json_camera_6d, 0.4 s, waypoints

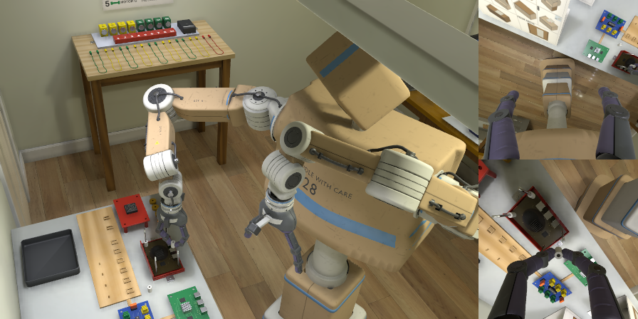R -201 251 1499, -5 78 62, 95 23 -20, 7, tips 0 -12 145, 0 12 146. L 77 207 1129, -5 78 62, -75 -44 50, 126, tips 0 75 146, 0 -74 147. Base. Camera 2095, 5 -78 -62
{"right": {"position": [-0.201, 0.251, 1.499], "rotation": [0.302, -0.579, 0.758, 0.952, 0.229, -0.204], "gripper": 0.007, "thumb": [0.000, -0.012, 0.145], "index": [0.000, 0.012, 0.146]}, "left": {"position": [0.077, 0.207, 1.129], "rotation": [-0.665, 0.442, -0.602, -0.746, -0.444, 0.497], "gripper": 0.126, "thumb": [0.000, 0.075, 0.146], "index": [0.000, -0.074, 0.147]}, "base": [0.000, 0.000, 0.000]}

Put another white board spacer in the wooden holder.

{"right": {"position": [-0.271, 0.266, 1.475], "rotation": [0.816, -0.325, 0.477, 0.575, 0.539, -0.616], "gripper": 0.000, "thumb": [0.000, -0.002, 0.141], "index": [0.000, -0.003, 0.139]}, "left": {"position": [0.076, 0.207, 1.129], "rotation": [-0.665, 0.441, -0.603, -0.746, -0.444, 0.497], "gripper": 0.126, "thumb": [0.000, 0.075, 0.146], "index": [0.000, -0.074, 0.147]}, "base": [0.000, 0.000, 0.000]}
